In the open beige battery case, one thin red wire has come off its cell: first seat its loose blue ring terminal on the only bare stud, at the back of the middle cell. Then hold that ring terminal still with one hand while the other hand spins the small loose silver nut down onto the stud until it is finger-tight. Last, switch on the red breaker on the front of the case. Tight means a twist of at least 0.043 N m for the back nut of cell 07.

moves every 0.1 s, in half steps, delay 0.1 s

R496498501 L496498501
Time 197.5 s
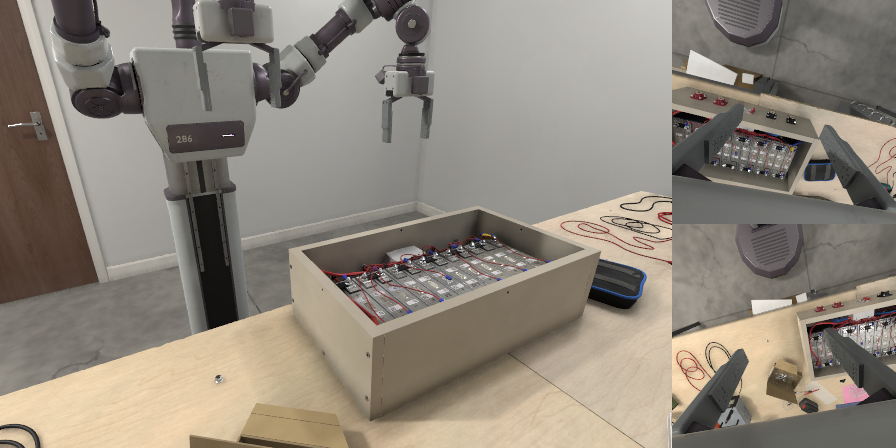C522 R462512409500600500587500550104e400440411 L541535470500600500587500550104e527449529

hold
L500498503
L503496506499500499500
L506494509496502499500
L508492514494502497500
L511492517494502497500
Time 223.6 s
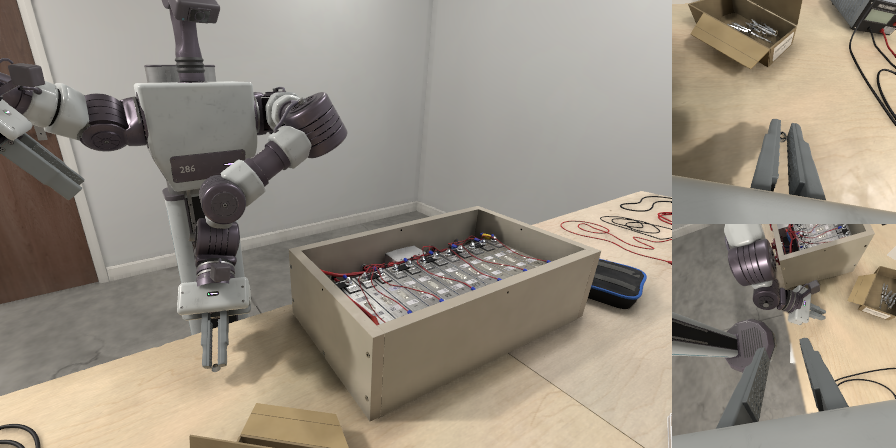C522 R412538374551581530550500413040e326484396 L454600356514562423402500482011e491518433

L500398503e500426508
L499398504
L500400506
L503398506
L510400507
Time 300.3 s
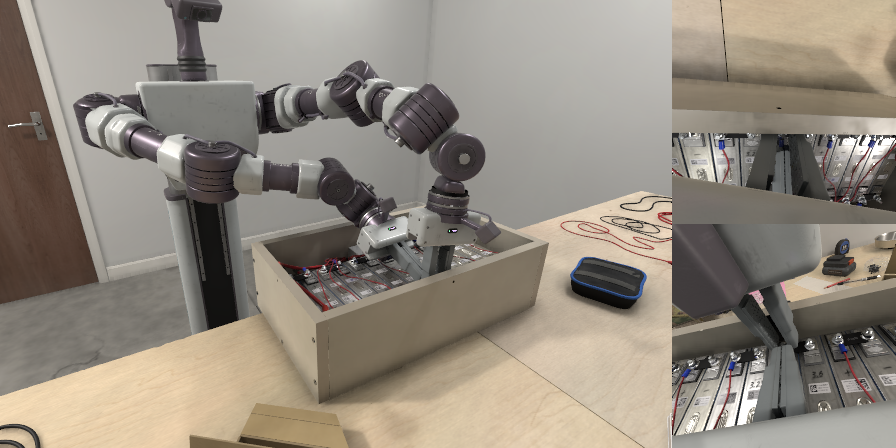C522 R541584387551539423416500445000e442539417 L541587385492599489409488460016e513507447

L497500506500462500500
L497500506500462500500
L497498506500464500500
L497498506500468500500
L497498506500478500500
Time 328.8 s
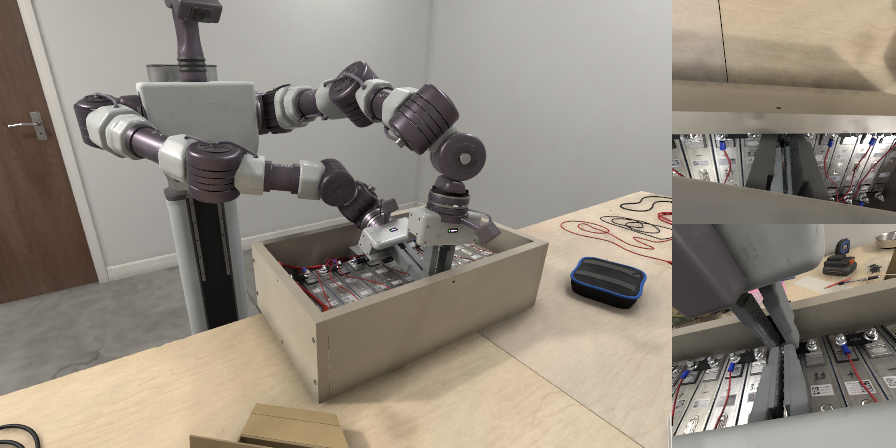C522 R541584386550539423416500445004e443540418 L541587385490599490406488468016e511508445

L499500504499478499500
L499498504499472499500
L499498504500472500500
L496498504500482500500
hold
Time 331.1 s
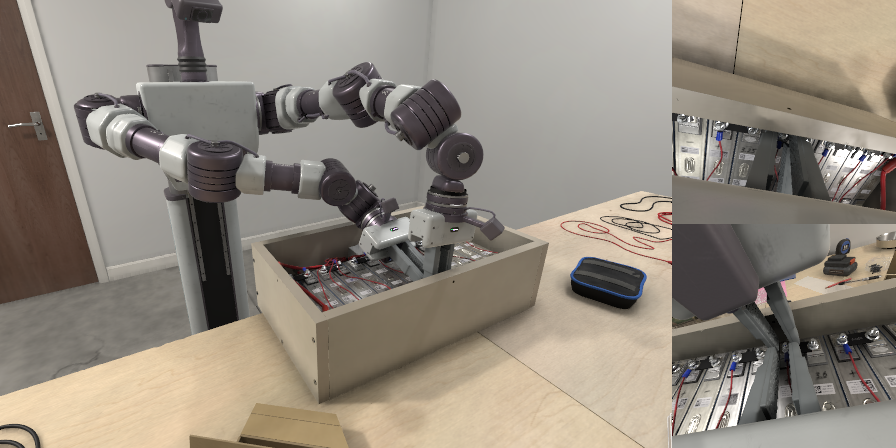C522 R542584387551539423416500445014e443540418 L541587385493599488415488449016e513508447

R490478507 L494466506500500500503
R487464513500498500525 L493448510500500500523
R481460515503494503500 L494444517
R476462518506486506500 L500442531
R469466517508478509500 L508438551e535446550
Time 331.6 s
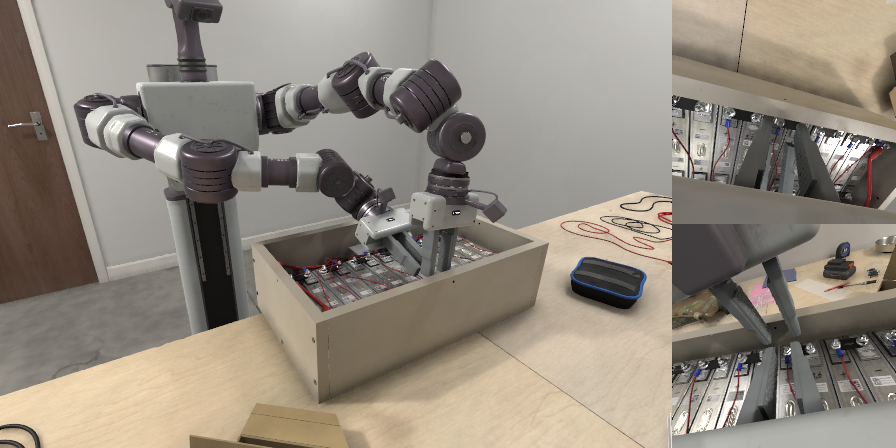C522 R539578389552541425418500443026e439538413 L541578386493599488415488449036e513500449

R464468518511472511500 L511444565500496500500e550444571
R463468519513470513500 L505460565500490497500
R460468519513470513500 L499476559501480496500
R457472519513470513500 L498486552501470493500e532478555
R455476519510470513500 L495494547501464490500e526482550
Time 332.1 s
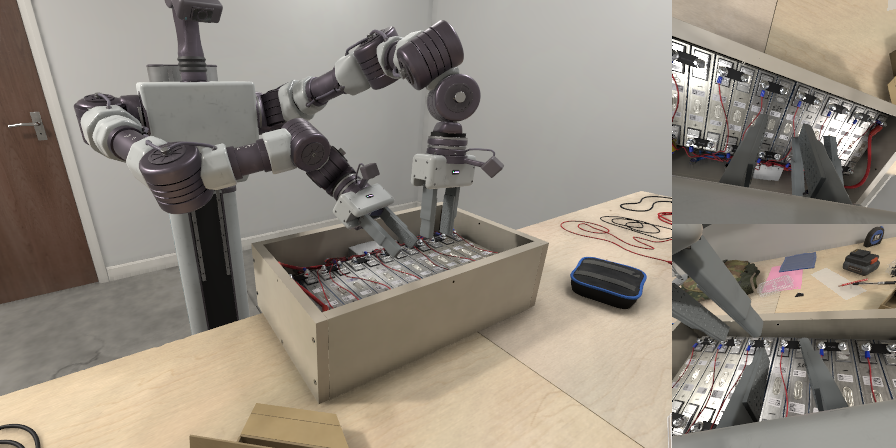C522 R530570394564553444435499424040e429539401 L544567401497599488420490440041e527489469

R452480519507468513500 L494498548501464490500e522488543
R449486522506468511500e457484459 L494500548501464490500e515488538
R447494524503466511500e449474454 L495502549501462490500e511488534
R443496525501466510500e442470453 L494502551501462490500e510492530
R442498526501466510500e440470456 L494500551501462490500e505488526
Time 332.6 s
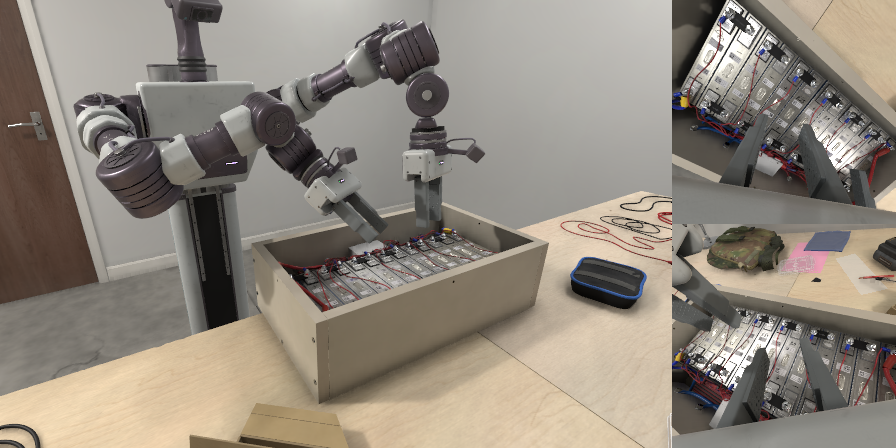C522 R519566399571562467459497409040e417534390 L544567413510599489444497417041e532485481

R442500526501466510500e441472460 L493498549501462490500e500482520
R442500526501464510500e437472461 L494500551501462490500
R442498526501464510500e439470467 L494502551501462490500e500490514
R439500526501464510500e441474471 L495500549501462490500e496482510
R439498526501466510500 L494500551501462490500e493480507
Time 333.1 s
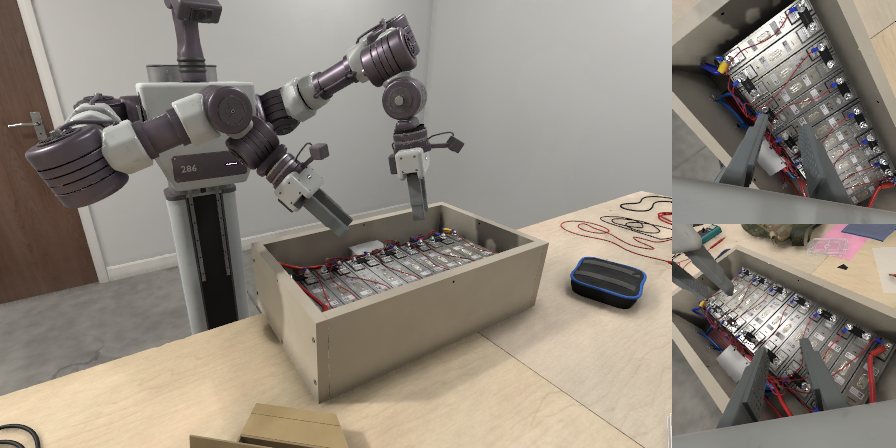C522 R504566405573568489489495401040e401527381 L543568426521598495474501403041e532480487

R439500526501466510500 L491500551501464490500e490480504
R439500526501464510500 L492500552501462490500e489482503
R439500526501464510500 L494498551501462490500e493486501
R439500524501466510500 L494500551501462490500e492486500
R439498524501466510500 L492500552501462490500e486480497
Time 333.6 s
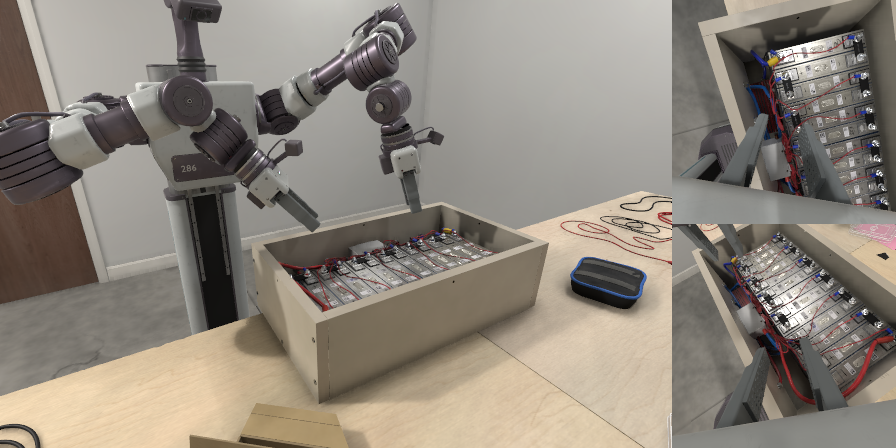C522 R489566412567573511519496402040e389525377 L542568439530595504508502400041e530476489

R439498524501466510500 L491500554501462490500e487484496
R440500525501466510500 L491498551501464490500
R450510521500470508500e475484494 L493502549501464490500e494496494
R466522517500480506500e480488497 L497508545501464490500e489492489
R482530513501490504500 L498518535501472493500e492496486
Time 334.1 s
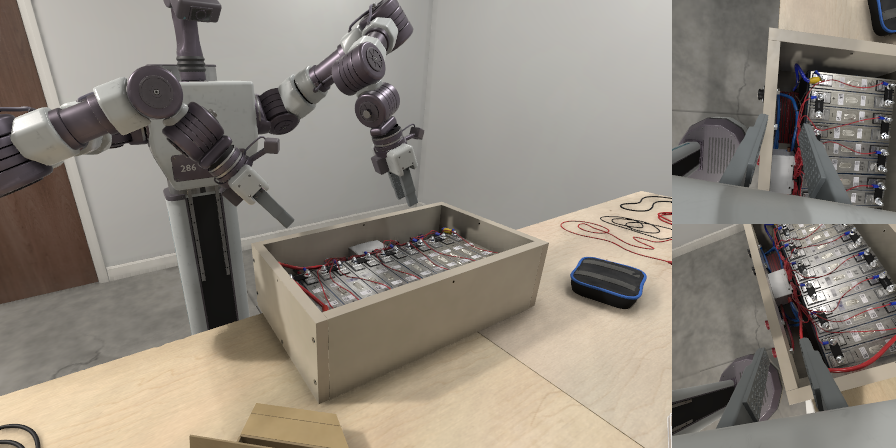C522 R475567417556578528546499411040e381523376 L541569452535592516540501409041e528472490

R493536507501496501500 L500530525e504510487
R501540504 L506538517
R504540504 L508542511500500500500
R504540504 L508542509
R501538504 L507540507e520538492
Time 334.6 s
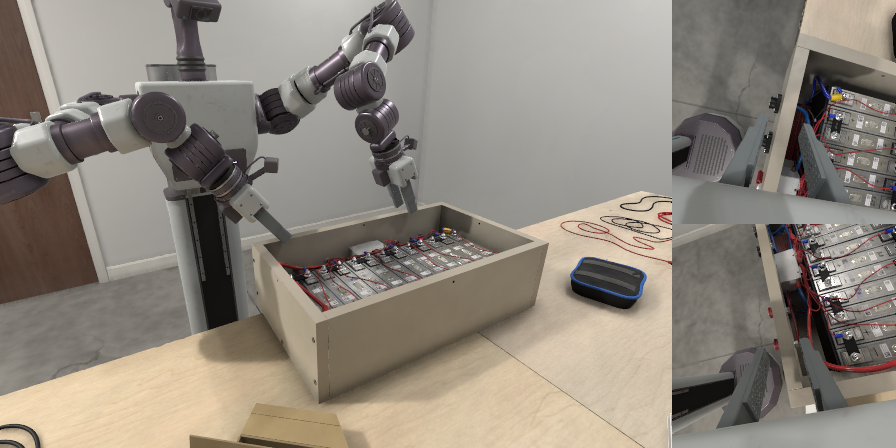C522 R475577419554579530549500413040e381529376 L543578457536591520549500413041e531477488

R500526503 L503530506
R500512503 L500514503
hold
hold
R497498500500500500460 L497498500500500500460
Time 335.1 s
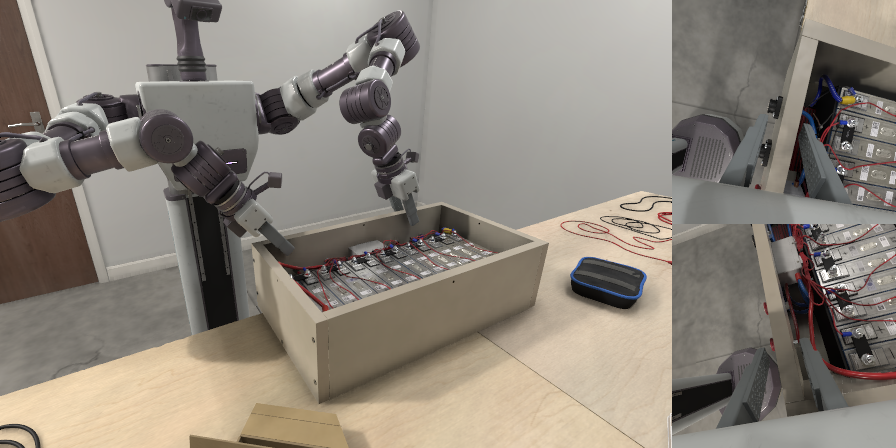C522 R476582419554579530549500413040e381532376 L544583457536591520549500413041e533481488

hold
L499498501
hold
hold
hold
